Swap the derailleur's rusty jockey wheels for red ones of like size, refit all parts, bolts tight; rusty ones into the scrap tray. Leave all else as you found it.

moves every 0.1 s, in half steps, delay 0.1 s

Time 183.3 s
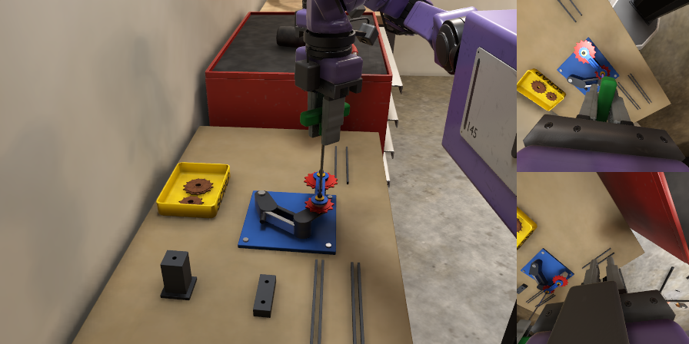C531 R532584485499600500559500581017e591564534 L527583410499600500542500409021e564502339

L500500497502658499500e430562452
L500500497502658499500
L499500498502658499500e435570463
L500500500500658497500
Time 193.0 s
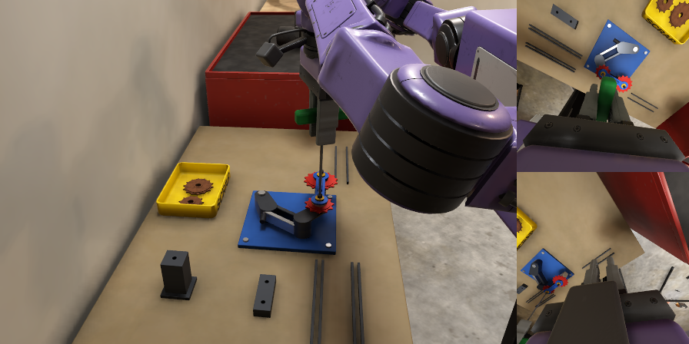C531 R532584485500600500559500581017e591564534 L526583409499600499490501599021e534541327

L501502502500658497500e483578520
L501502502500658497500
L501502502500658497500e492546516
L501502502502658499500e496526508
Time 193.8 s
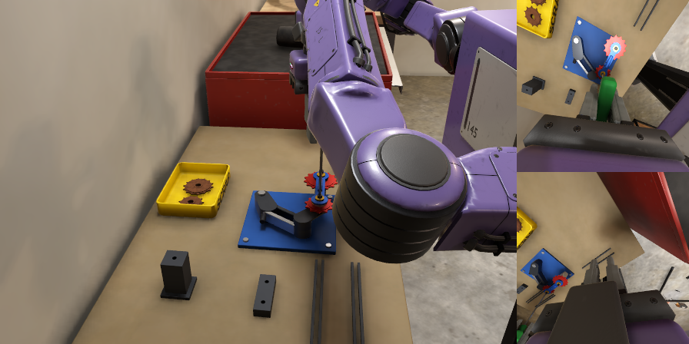C531 R532584485500600500559500581017e591564534 L526583410500600500600500502021e531556331

L501494502500564500500
L501488502503526500500
L501486502503468500500
L500490500502412499500
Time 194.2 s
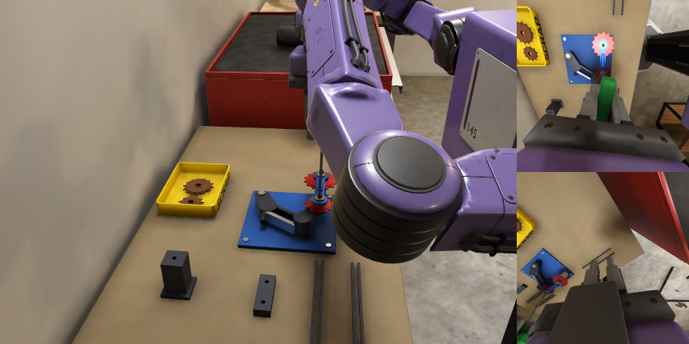C531 R532584485500600500559500581017e591564534 L526582410500600500595500468021e531557332

L499496498500370500500
L499498498500348500500e516424481
L498498497500340500500
L499498498500338500500e524422485
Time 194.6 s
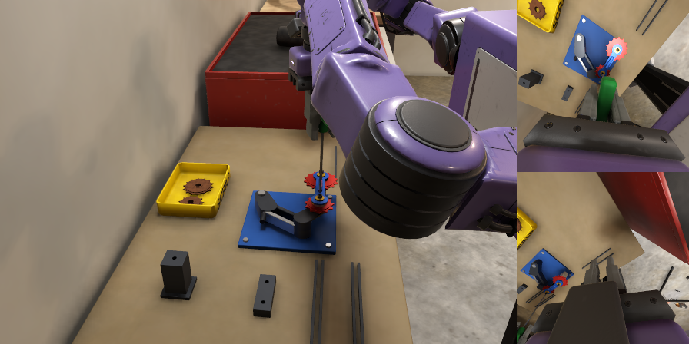C531 R532584485500600500559500581017e591564534 L526582410500600500595500531021e532549329

L498498497500338500500
L499498498500338500500e530424493
L499498498500338500500
L500500497500338500500e536426498
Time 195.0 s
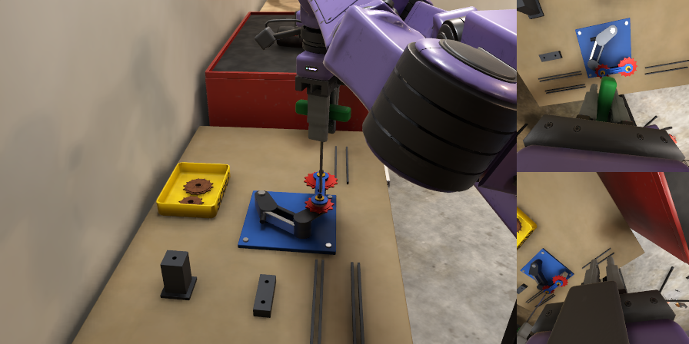C531 R532584485500600500559500581017e591564534 L526581410500600500539500592021e536537327

L500500497500338500500
L500500497500338500500e544426505
L502498499500336500500
L502498499500336500500e551428515
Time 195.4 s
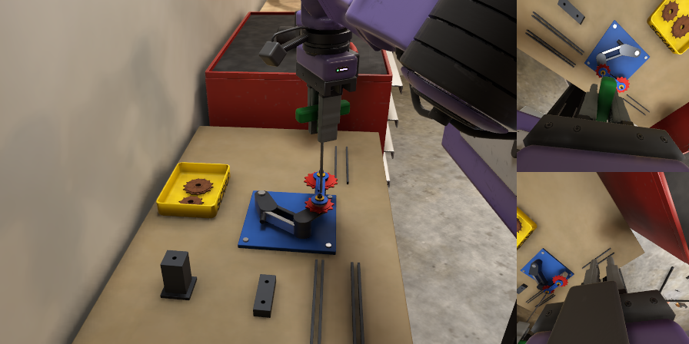C531 R532584485500600500559500581017e591564534 L526582409500600500457500590021e542525327

L502498499500338500500
L502498499500338500500e555434524
L502498499500338500500
L502500499500338500500e558442532
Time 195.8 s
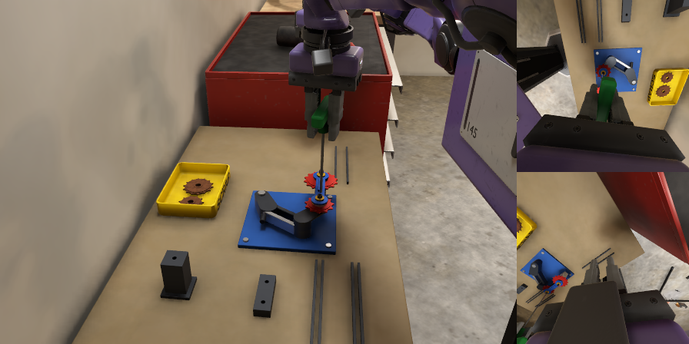C531 R532584485500600500559500581017e591564534 L526582409500600500404500526021e550514330

L502500499500338500500e557448533
L503500500500338500500
L501498502500336500500e562452544
L501498502500336500500
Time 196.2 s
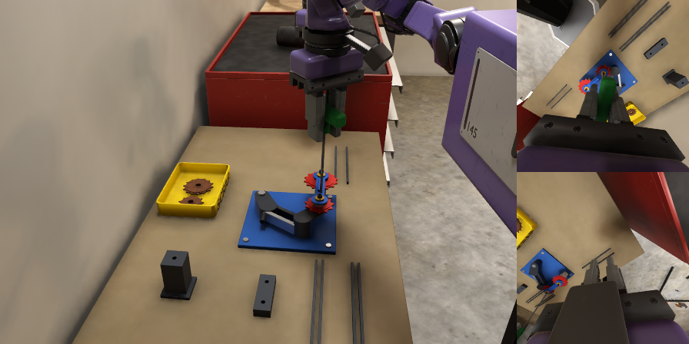C531 R532584485500600500559500581017e591564534 L527582409500600500417501445021e559505335

L500498503500338500500
L498498501500338500500e556472546
L498498501500338500500e534484529
L498498501500338500500e516494515
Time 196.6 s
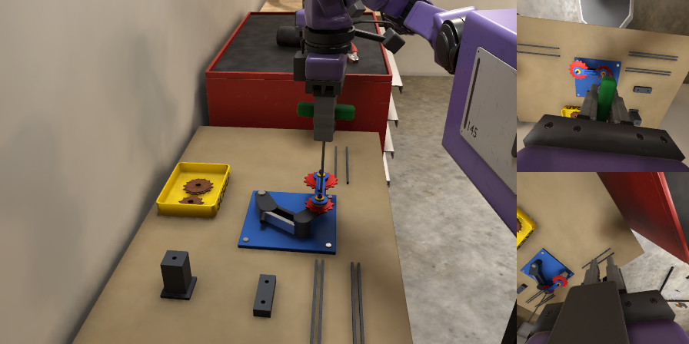C531 R532584485500600500559500581017e591564534 L527581410500600500487500401021e569499343

L497500500500338500500e509496508
L497500500500338500500e502500503
L498500501498338501500e515494516
L498500501498344501500
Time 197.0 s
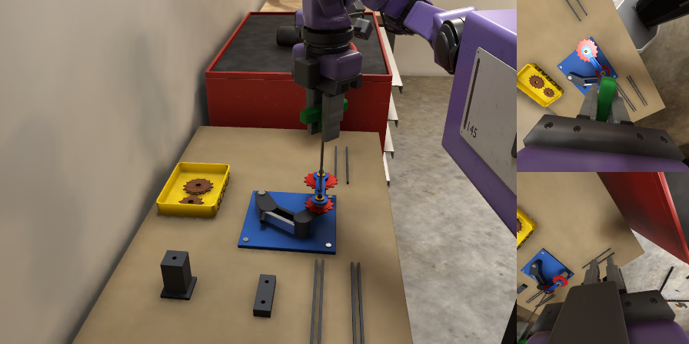C531 R532584485500600500559500581017e591564534 L526581410500600500566500425021e571498345

L500500500498384501500
hold
L500498500501470502500
hold
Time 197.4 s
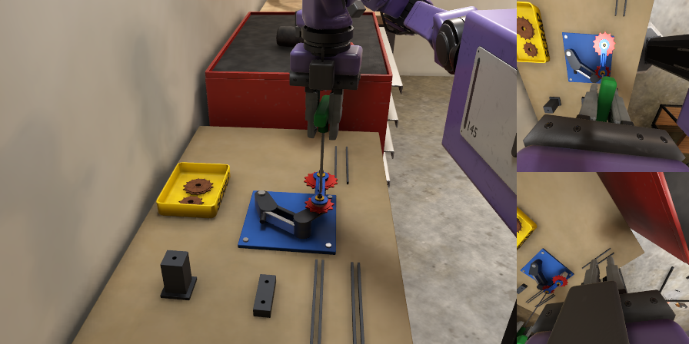C531 R532584485499600500559500581017e591564534 L526581410500600500597500475021e576496349

hold
hold
L500504500
L500506500
L500508500
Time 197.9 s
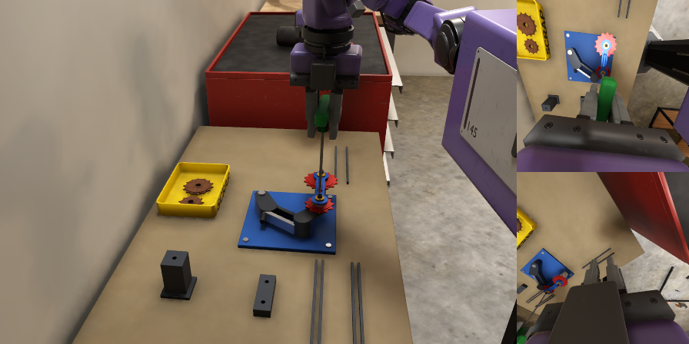C531 R532584485500600500559500581017e591564534 L526581410499600500597501477021e577496350

L500508500
L502508499
hold
L500504500
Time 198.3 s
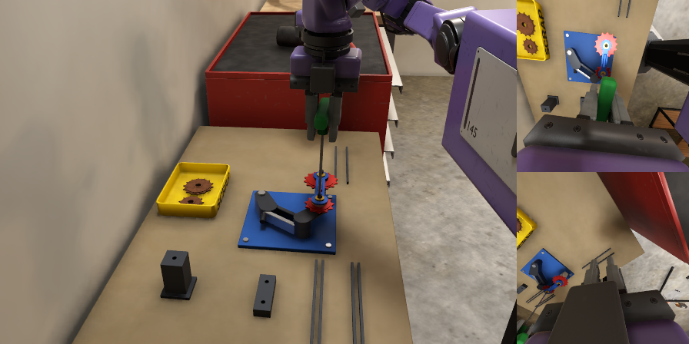C531 R532584485500600500559500581017e591564534 L526583410500600500597500477021e576496350

hold
hold
hold
L500500500500546500500e475508476
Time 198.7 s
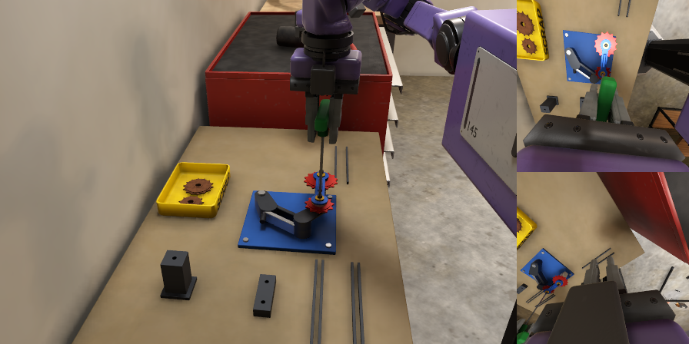C531 R532584485500600500559500581017e591564534 L526583410500600500597500477021e576496350

L502500499500592500500
L502500499502632499500
L502500499502650499500e429532438
L502500499500656497500
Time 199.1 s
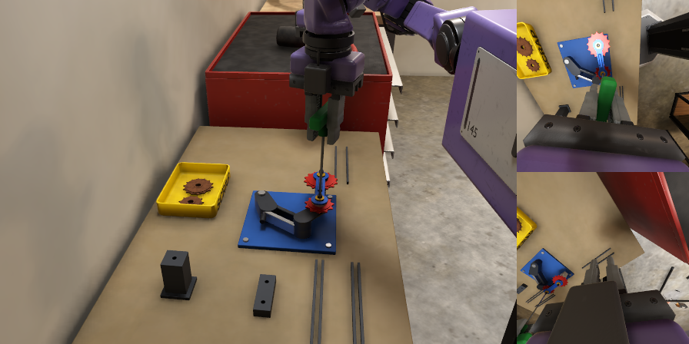C531 R532584485499600500559500581017e591564534 L527583410499600499584500445021e572498346

L502500499500658497500e424546442
L502500499500658497500
L502500499500658497500e427556449
L500500497502658499500
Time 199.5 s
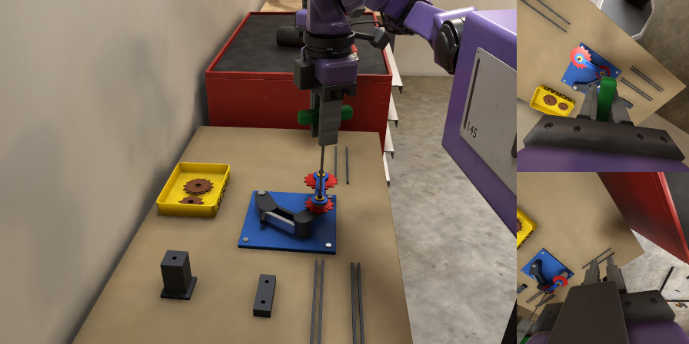C531 R532584485499600500559500581017e591564534 L527583410499600499517499401021e561504337

L499500498500658497500e432566458
L499500498500658497500
L500500500500658497500e437574469
L500500500500658497500
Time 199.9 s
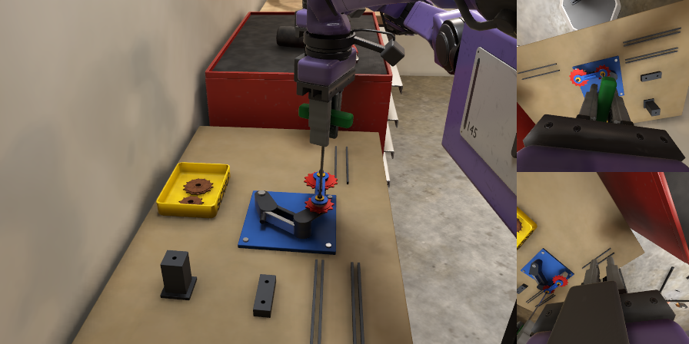C531 R532584485499600500559500581017e591564534 L527583409499600499438499421021e551513331

L500500500502658499500e446576478
L500500500502658499500
L500500500502658499500e455578486
L500500500502658499500
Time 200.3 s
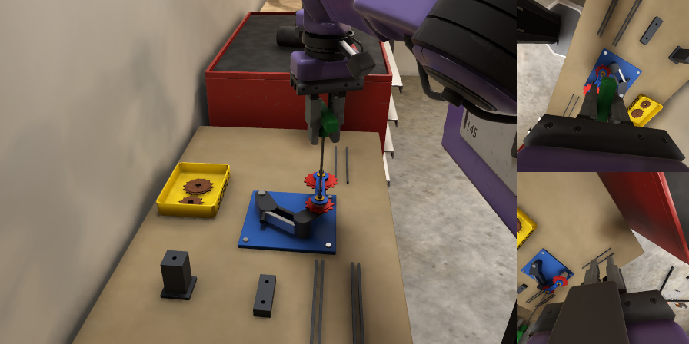C531 R532584485500600500559500581017e591564534 L526583409499600499400499493021e543523327

L500500500500658497500e459582495
L498500501500658497500
L500500500502658499500e466582505
L500502500502658499500
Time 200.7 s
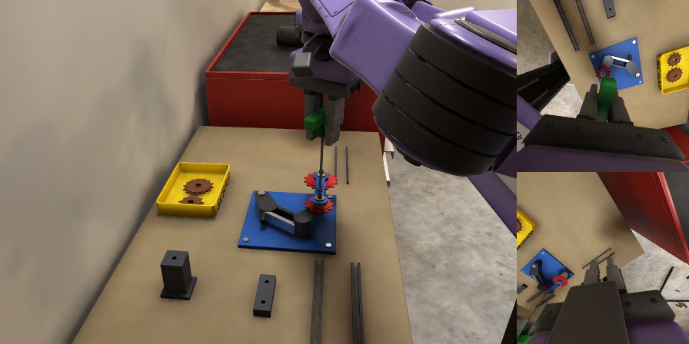C531 R532584485499600500559500581017e591564534 L526583409500600499427500569021e537535327

L501502502502660499500e474582512
L501502502500660500500
L500502503500660500500e480582520
L501502502500658500500
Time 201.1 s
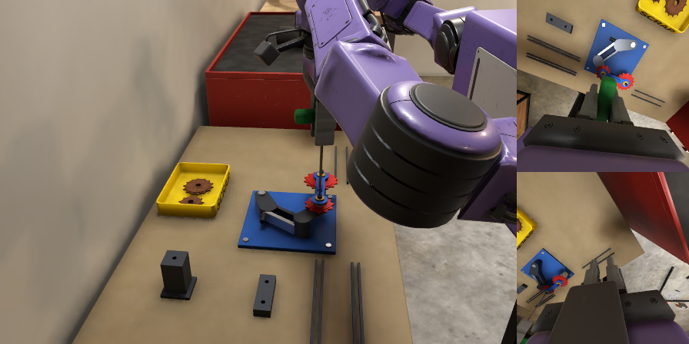C531 R532584485499600500559500581017e591564534 L526583409499600500502500600021e533546328

L501502502500658497500e490558520
L501502502500658500500e495534514
L501502502500658500500e498520507
L501502502500660500500e498514504
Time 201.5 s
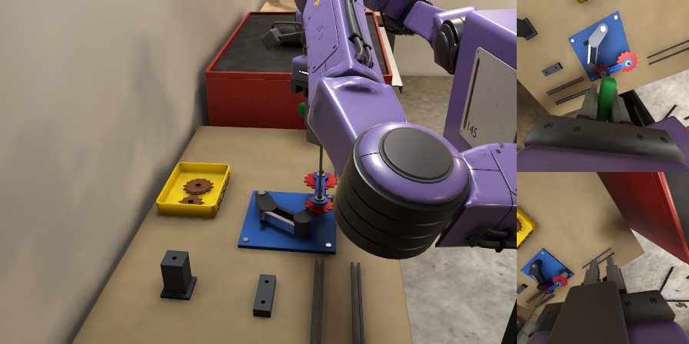C531 R532584485500600500559500581017e591564534 L526583410500600500575500566021e531555331

L501502502500656500500e498514504
L501502502500632500500
L501500502500602500500
L501494502500564500500
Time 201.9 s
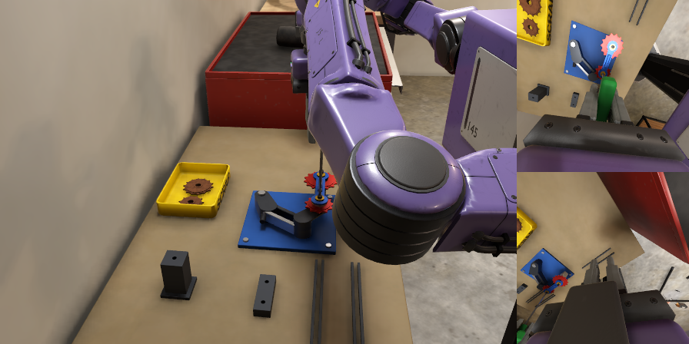C531 R532583485499600500559500581017e591564534 L526583410500600500600500491021e531557331

L501488502500528500500
L500486500503468500500
L500486500503412500500
L500490500501368502500e510434480
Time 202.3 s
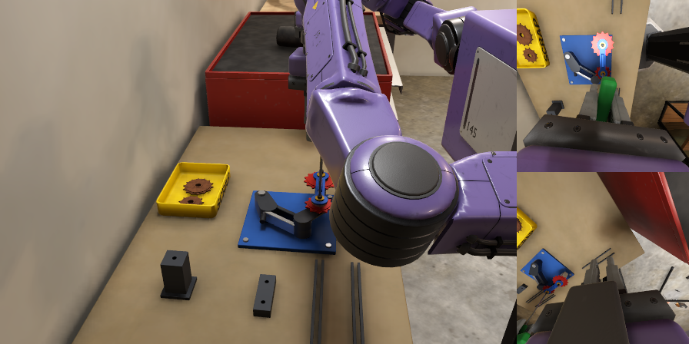C531 R532584485500600500559500581017e591564534 L526583410500600500595500468021e531558332

L500498500500348500500e515428479
L499500498500340500500
L499500498500338500500e521424482
L499498498500338500500
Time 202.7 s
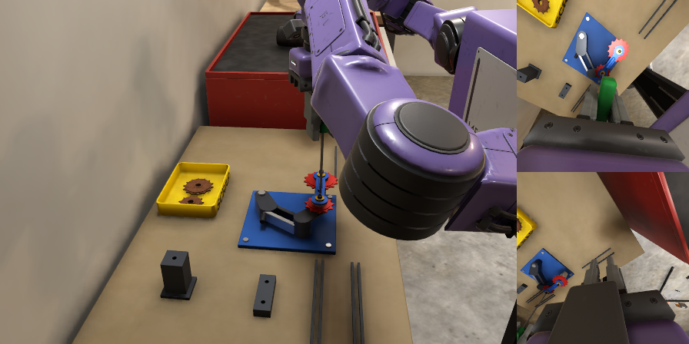C531 R532584485500600500559500581017e591564534 L526582410500600500592500539021e533548329

L500498497501338502500
L498498497501338502500e531422492
L500498497501338502500
L500498497502338499500e536428498
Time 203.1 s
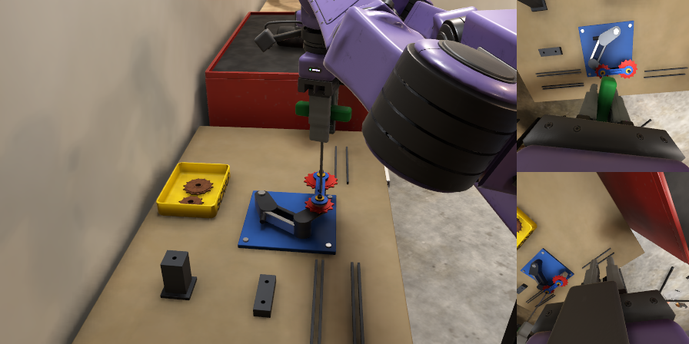C531 R532584485500600500559500581017e591564534 L526582410500600500532501595021e537535327

L500498497502338499500
L500500497502338499500e543428508
L502500499500338500500
L502500499500338500500e551430519
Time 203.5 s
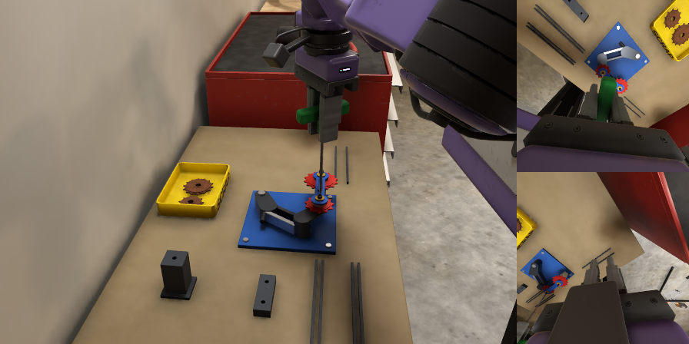C531 R532584485500600500559500581017e591564534 L526582409500600500449500586021e543524327

L502498499500338500500
L502498499500336500500e557434527
L502498499500336500500
L503498500500336500500e558444534
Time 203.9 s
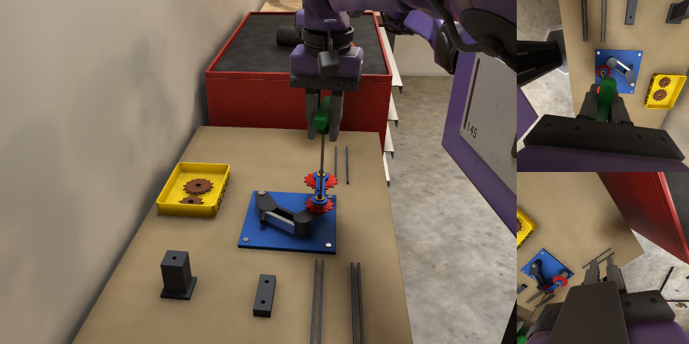C531 R532584485500600500559500581017e591564534 L526582409500600500402500519021e551513330

L501498502500338500500e556450536
L501498502500338500500
L498500501500338500500e565454547
L498500501500338500500
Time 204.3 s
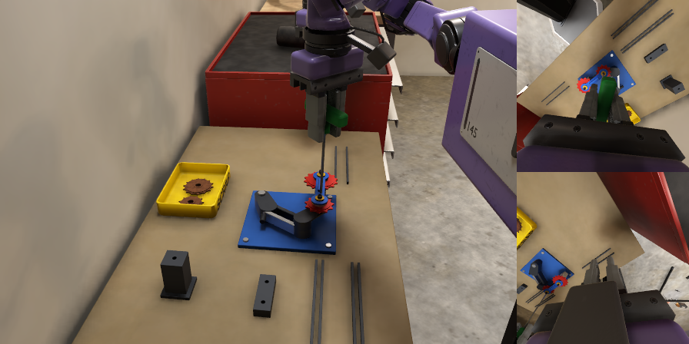C531 R532584485500600500559500581017e591564534 L527582410500600500422500438021e560505336

L498500501500338500500e565464551
L498498501500338500500e546476538
L498498501501338502500e531486525
L498498501500338500500e514494512
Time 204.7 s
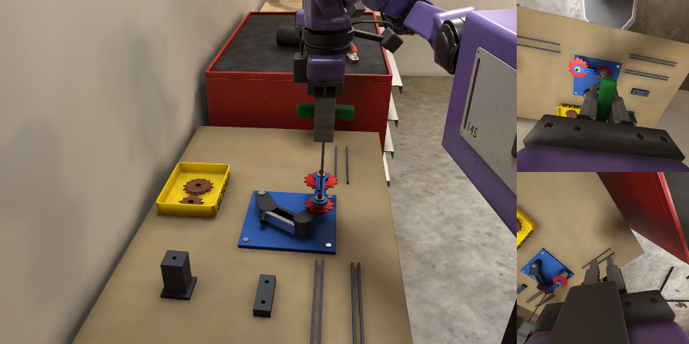C531 R532584485500600500559500581017e591564534 L527582410500600500495500400021e570499343

L498500501500338500500e509496508
L500500500500338500500e521492522
L500500500498346501500
L500500500498384501500
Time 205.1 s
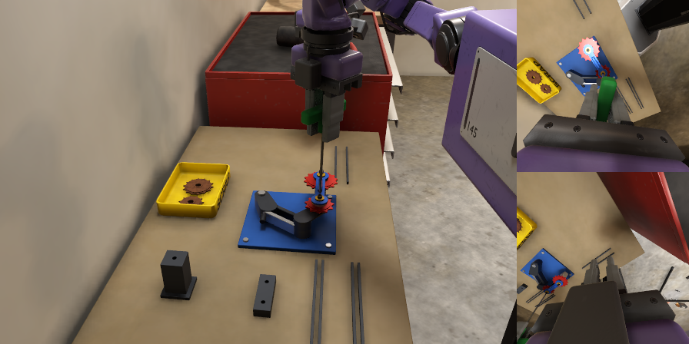C531 R532584485500600500559500581017e591564534 L526582410500600500572500430021e572498346

L500498500
hold
L499500498500490500500
hold
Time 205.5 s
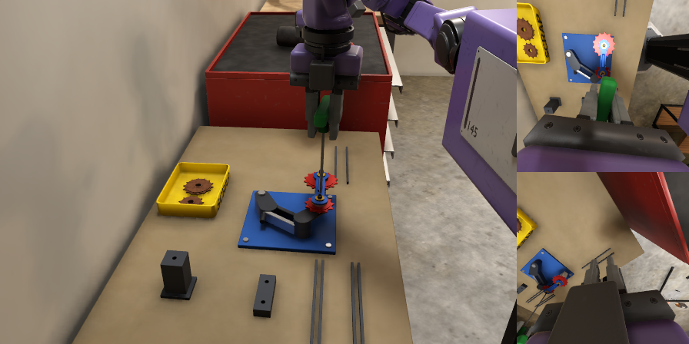C531 R532584485499600500559500581017e591564534 L526582410500600500596500473021e577496351

hold
L500502500
L500504500
L500506500
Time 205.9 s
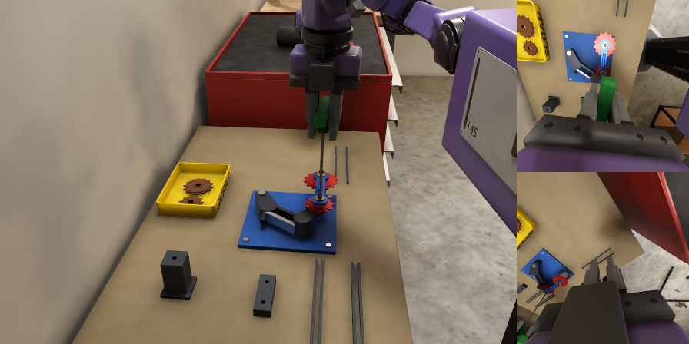C531 R532584485500600500559500581017e591564534 L526582410500600500597500475021e577496351

L500508500
L500508500
hold
L500504500
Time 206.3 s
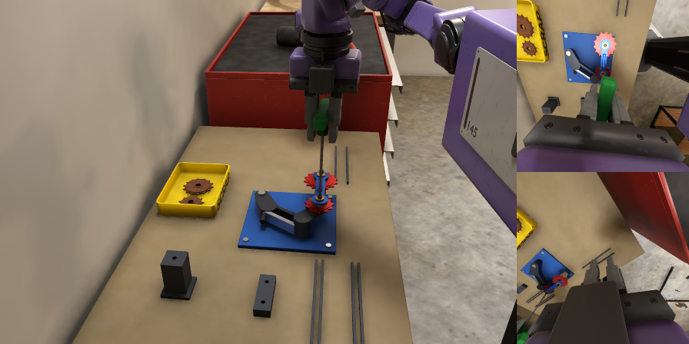C531 R532584485500600500559500581017e591564534 L526583410500600500597500474021e577496351

hold
hold
hold
L502500499502546499500e475508473
L502500499502596499500
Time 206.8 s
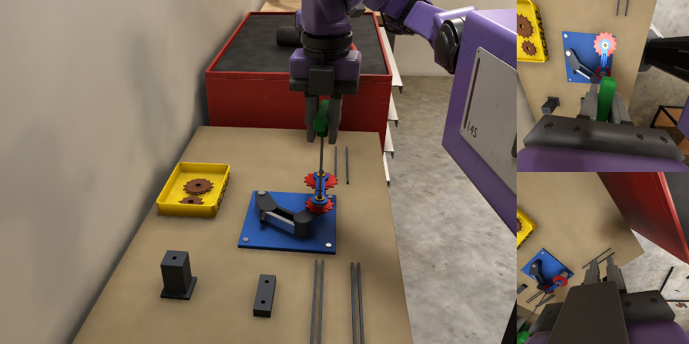C531 R532584485500600500559500581017e591564534 L526583410500600500597500474021e577496351

L502500499502638499500e434524437
L502500499502656499500
L502500499502662499500e421538434
L502500499500664497500
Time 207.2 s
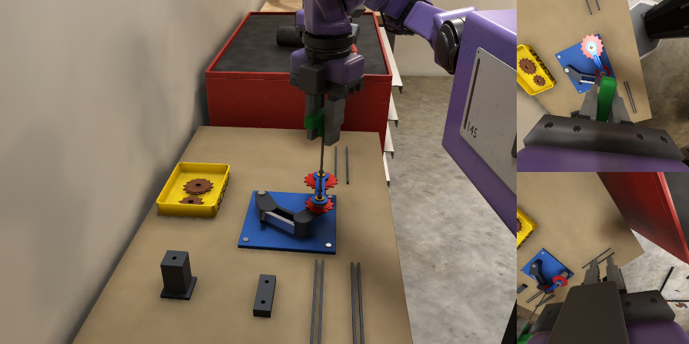C531 R532584485499600500559500581017e591564534 L526583410499600500568500426021e569499344

L502500499500664497500e423552443
L502500499500664497500
L502500499500666497500e429564451
L502500499502666499500
